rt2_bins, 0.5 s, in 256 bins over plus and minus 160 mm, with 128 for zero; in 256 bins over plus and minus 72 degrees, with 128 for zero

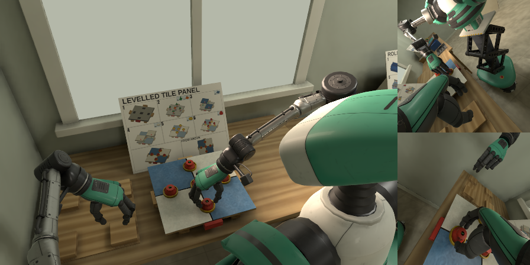R 396 60 84, 0 -2 -100, 38 93 -1, 37, tips 16 21 124, 23 72 126, 7 73 125, -10 41 65, -21 39 59. L 438 340 157, 1 1 -100, 44 90 1, 42, tips 15 -18 124, 24 -75 126, 6 -75 125, -10 -40 66, -21 -39 60. Base. Camera -77 410 798, 66 -45 -60, -56 -83 0

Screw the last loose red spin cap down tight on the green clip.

0 127 128 127 128 128 203 158 128 128 128 128 128 128 128 128 128 128 128 128 128 128 128 128 128 128 128 128 128 145 128 128 128 128 128 128 128 128 128 128 128 128 128 128 128 128 128 128
